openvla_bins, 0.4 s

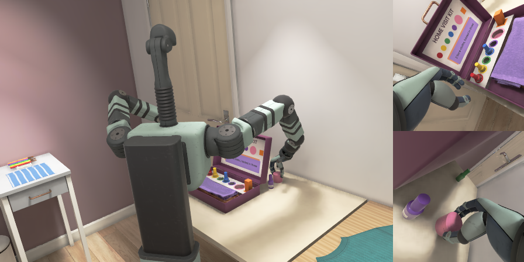R 404 214 1676, 12 95 30, -51 -21 84, 39, tips 13 8 105, 20 61 106, 5 60 106, -8 34 51. L -19 118 1756, 12 94 31, -96 19 -21, 24, tips 13 -21 104, 20 -58 105, 5 -58 105, -9 -34 56. Base. Camera 798, -11 -95 -30

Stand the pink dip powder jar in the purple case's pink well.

128 125 127 128 128 128 77 128 128 128 128 128 128 128 128 128 128 128 126 128 128 128 128 128 128 77 128 128 128 128 128 128 128 128 128 128 128 128 128 128 128
